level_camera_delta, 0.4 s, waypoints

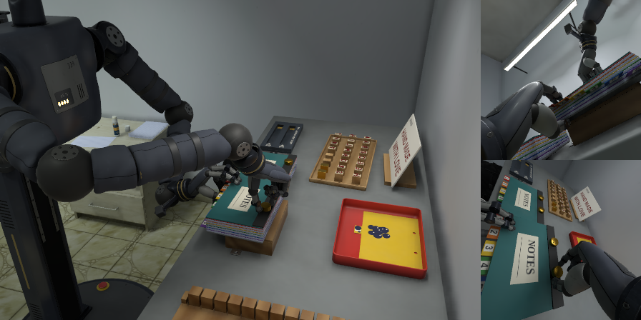R 51 542 848, -1 100 0, 76 1 65, 15, tips 15 26 124, 15 68 125, 7 43 71, -10 40 63, -21 39 58. L -25 585 988, 93 19 -30, -18 98 6, 34, tips 14 -23 124, 22 -73 125, 5 -72 124, -11 -43 56, -22 -42 51. Base. Camera 1433, -1 45 89, 100 2 0

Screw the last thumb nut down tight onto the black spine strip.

R501501501500449499494t500504500i500495500m500501504r500500503l500501501 L501500500500500501485t507450473i499524493m500523490r500500500l501501501 B500500500
